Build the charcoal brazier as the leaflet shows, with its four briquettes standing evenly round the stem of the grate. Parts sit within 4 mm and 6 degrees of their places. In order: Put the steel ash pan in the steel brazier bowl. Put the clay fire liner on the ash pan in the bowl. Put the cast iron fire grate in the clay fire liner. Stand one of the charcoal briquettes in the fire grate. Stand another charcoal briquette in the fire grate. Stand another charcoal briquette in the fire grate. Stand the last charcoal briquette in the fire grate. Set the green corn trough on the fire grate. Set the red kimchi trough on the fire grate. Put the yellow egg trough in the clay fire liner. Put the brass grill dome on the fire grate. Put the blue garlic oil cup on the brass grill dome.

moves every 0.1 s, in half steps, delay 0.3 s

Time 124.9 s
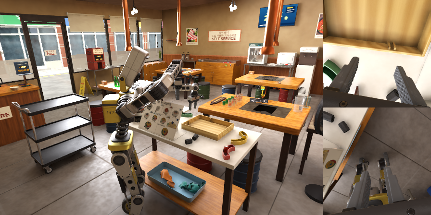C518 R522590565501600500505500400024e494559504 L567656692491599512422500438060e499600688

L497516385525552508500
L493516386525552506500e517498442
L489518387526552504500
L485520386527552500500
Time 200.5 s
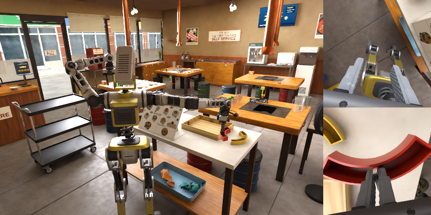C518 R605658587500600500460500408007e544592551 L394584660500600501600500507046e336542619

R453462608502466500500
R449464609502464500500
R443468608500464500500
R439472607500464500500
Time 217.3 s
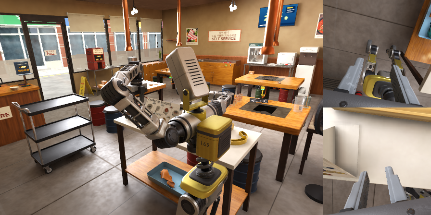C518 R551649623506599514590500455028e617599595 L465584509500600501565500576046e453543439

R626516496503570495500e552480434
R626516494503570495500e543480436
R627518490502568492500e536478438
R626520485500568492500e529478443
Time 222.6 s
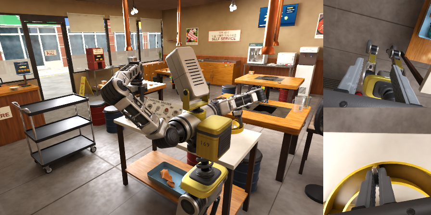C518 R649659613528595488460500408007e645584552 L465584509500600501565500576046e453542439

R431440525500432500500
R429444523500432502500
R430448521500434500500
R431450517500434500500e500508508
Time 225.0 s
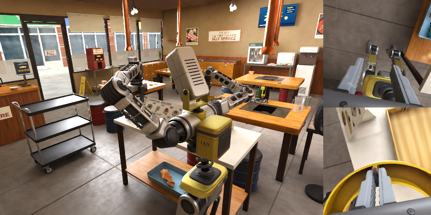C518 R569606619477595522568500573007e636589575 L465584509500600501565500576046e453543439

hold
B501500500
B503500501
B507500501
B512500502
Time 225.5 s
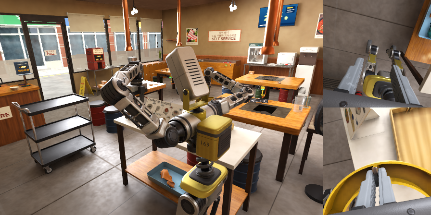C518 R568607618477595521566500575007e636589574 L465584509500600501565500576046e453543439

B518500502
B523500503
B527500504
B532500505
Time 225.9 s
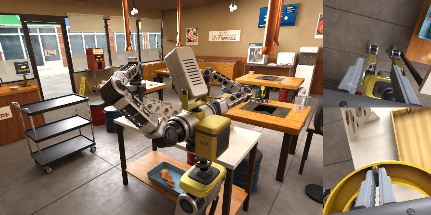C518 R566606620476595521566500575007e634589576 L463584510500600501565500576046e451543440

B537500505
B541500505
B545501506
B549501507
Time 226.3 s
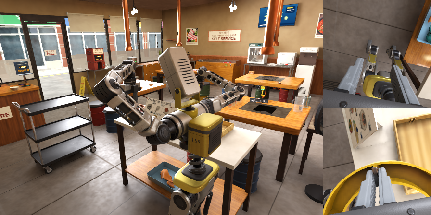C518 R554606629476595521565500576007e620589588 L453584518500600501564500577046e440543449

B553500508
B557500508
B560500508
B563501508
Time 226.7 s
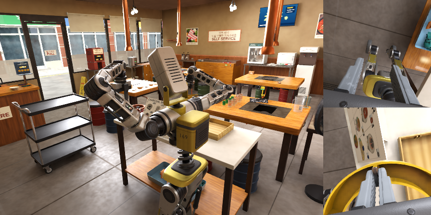C518 R536606642476595520564500577007e602589603 L437584529500600501563500578046e425543460

B566501509
B568501510
B570500510
B572500510
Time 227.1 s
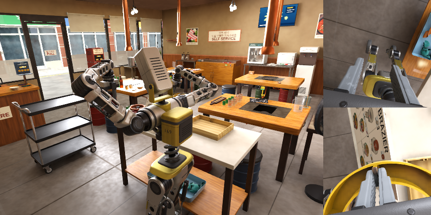C518 R516606657475595520562500578007e585589617 L419584542500600501561500579046e411543471

B574501510
B575501510
B575501511
B576501511
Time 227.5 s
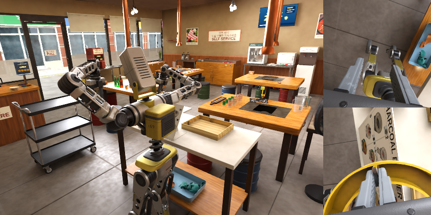C518 R488606675475595519560500580007e558589637 L394584557500600501559500581046e388543486

B576501511
B576500510
B575500510
B574501510
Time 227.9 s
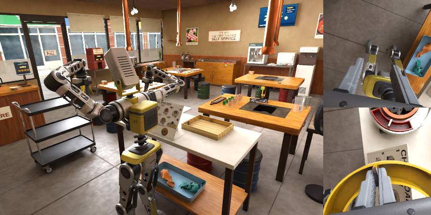C518 R453606696474595518557500582007e521589664 L363584575500600501556500583046e357543506

B573501510
B571501510
B569501510
B567501510
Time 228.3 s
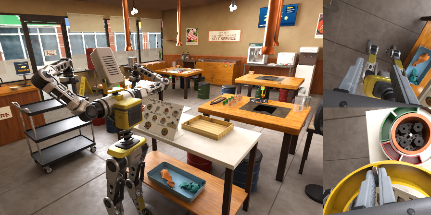C518 R425607712474595517555500584007e499589679 L339584589500600501553500585046e338543517

R500498498 B564500509
B561500508
B558500508
B555500508
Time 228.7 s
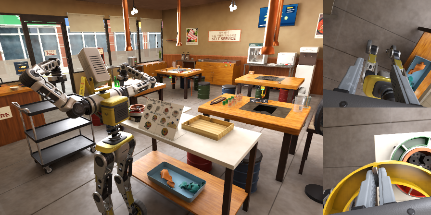C518 R392607729473595517552500585007e463589700 L310584603500600501551500586046e309543533

B551500507
B547501506
B543501506
B538500506
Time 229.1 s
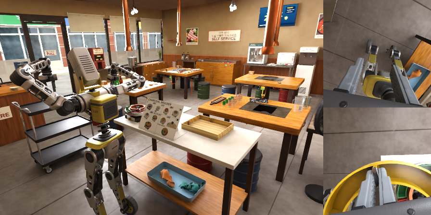C518 R370607740473595516550500587007e445589711 L291584612500600501549500587046e294543541

B534500505
B529500504
B525500503
B520500503
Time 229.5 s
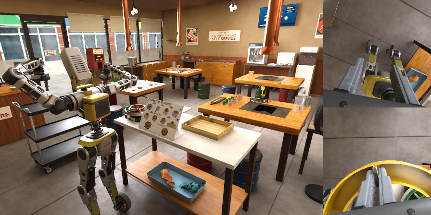C518 R351606749473595515549500587007e427589721 L275584620500600501547500588046e279543548

B515500502
B509500501
hold
hold
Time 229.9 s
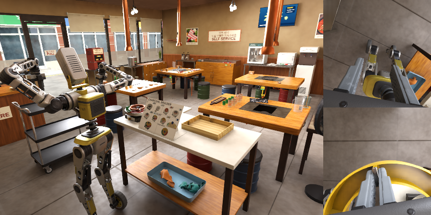C518 R340607754473595515548500588007e416589727 L265584624500600501546500589046e270543553

hold
hold
hold
B501500499
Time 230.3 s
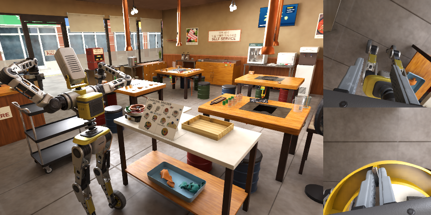C518 R338606755472595515547500588007e414589728 L263584625500600501546500589046e268543554

B503500496
B508500490
B513500483
B518500477
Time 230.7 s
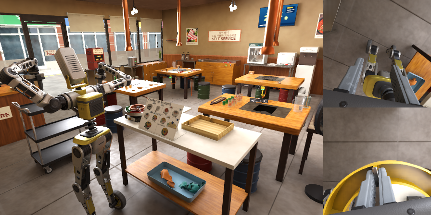C518 R338606755472595515548500588007e414589728 L263584625500600501546500589046e267543554

B522499472
R502498500 B527499466
L500500502 B531499460
B536499454
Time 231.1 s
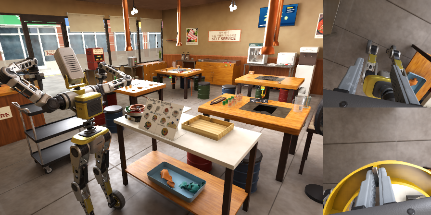C518 R340606758473595516551500586007e415589727 L259584631500600501550500587046e260543560

R500500500 B540498449
B543498445
B546497440
B550497436
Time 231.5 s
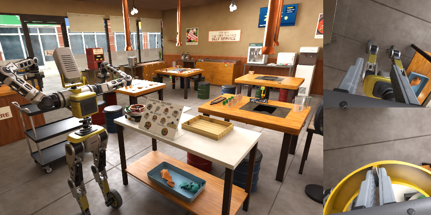C518 R346606766476595520563500578007e416589725 L249584651500600501561500579046e237542584

B553497431
B556496428
L502500502 B559496425
R502500500 B561496422
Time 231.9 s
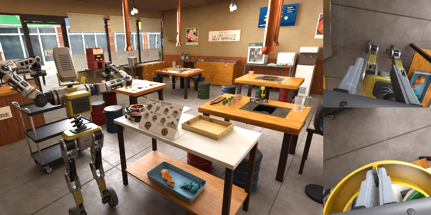C518 R355606773479595524574500567007e417589723 L240584676500600501573500568046e221542608

B562495419
B564495417
B566495416
R502500500 B567495414
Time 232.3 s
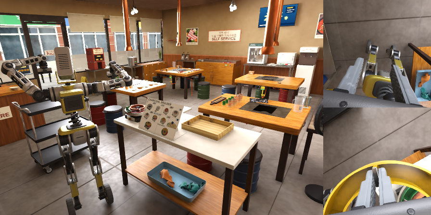C518 R368606783485595528587500549007e417589719 L235584713500600501586500550046e201542650

B567494413
B567494413
B567495414
L500500500 B567495414
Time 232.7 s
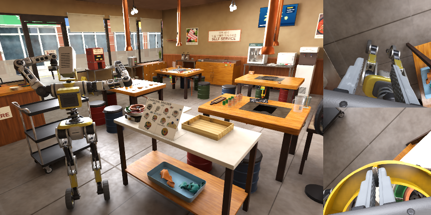C518 R385606789492595531597500526007e417589715 L239584755500600501596500527046e190542703

B566495415
B565495416
B563495418
B562495420
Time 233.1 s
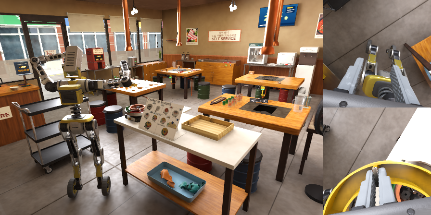C518 R404606790500595532600500500007e416589710 L253584795500600500600500501046e193542757

B560496423
B557497426
B554497430
B552497434
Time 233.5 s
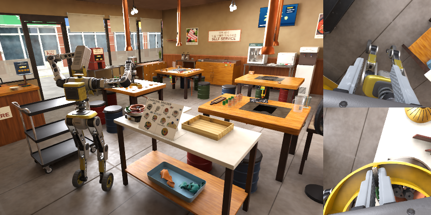C518 R424606786509595530596500473007e413589706 L280584832500600500597500474046e215542818

B549497438
B545497442
B541498446
R498498500 B537498452
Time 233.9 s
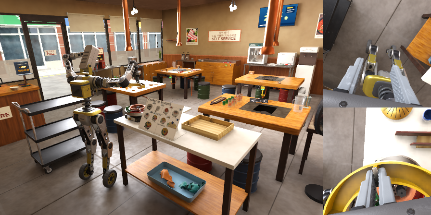C518 R435606781514595528590500456007e411589705 L303584852501600500590500457046e232542845

B533499457
L498500500 B529499463
B525499468
B520500474
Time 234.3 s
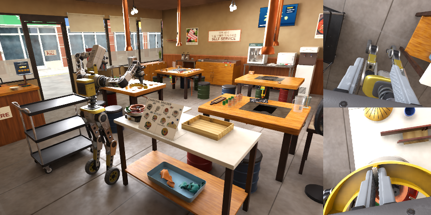C518 R446606774519595525580500440007e408589703 L329584868501600500581500442046e260542875

B515500480
R500498500 B511500486
R500498502 L496500499 B506500493
L498500500
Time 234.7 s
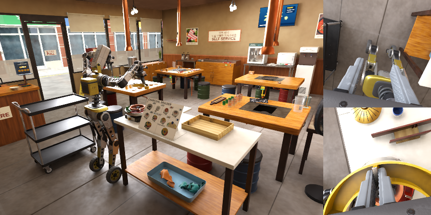C518 R451607770521595523575500433007e407589702 L342584873500600500576500434046e273542886

hold
hold
hold
hold
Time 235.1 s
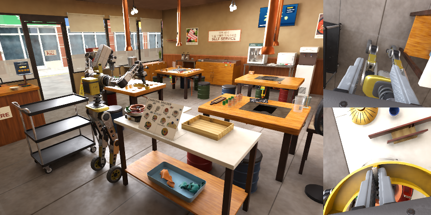C518 R452606769522595523573500432007e407589703 L345584875501600500574500433046e275542888

R498514502
R495532505
R494556507500498500500
R492578508500496502500
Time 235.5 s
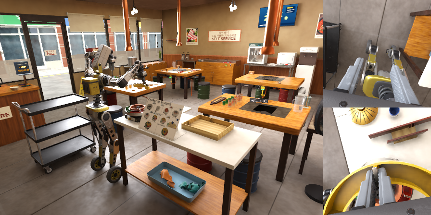C518 R452606769522595523573500432007e407589703 L345584875501600500574500433046e275542888

R490602510
R490614510500496500500
R492612508
R492602506
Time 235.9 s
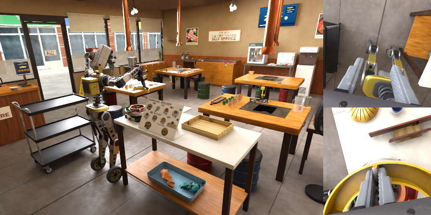C518 R451618771521595523574500433007e402588700 L345584875501600500574500433046e275542888

R495586505e507504504
R495568503
R498546502
R498530500498498502500
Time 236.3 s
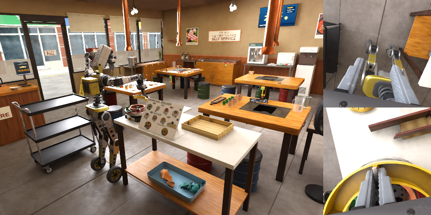C518 R449642773521595524575500434007e399586699 L345584875501600500574500433046e275542888

R500514500
R500502500500500500500
hold
hold
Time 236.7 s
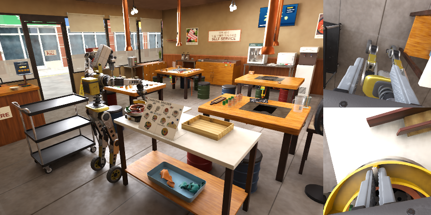C518 R449653773520595523576500435007e401587700 L345584875501600500574500433046e275542888

hold
hold
R500500498
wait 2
R498498500
hold
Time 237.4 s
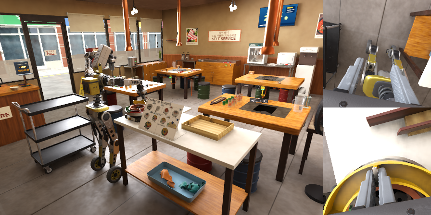C518 R449654773520595523576500435007e401587700 L345584875501600500574500433046e275542888

hold
R503508503500502502500
R505518503500504502500
R503522503
R500516502
R498508500
